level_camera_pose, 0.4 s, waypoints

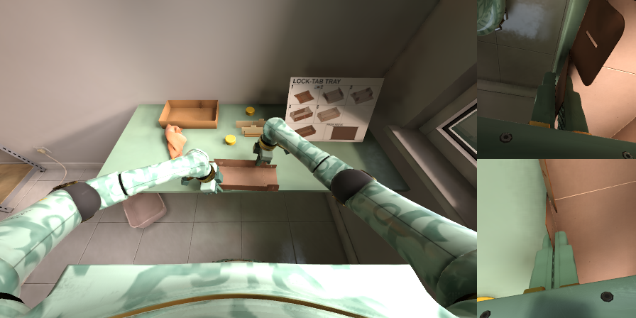R 88 594 405, -19 98 -3, -3 -3 -100, 0. L -79 619 292, 28 96 2, 2 -3 100, 5. Base. Head 0 54. Camera 1394, 0 81 58, 100 0 0
R522649351481598497497497400000 L480655323528596502502497600005 B500500500 E500500

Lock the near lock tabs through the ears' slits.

R523649352481598498498497400000 L481653323527596501502498600007
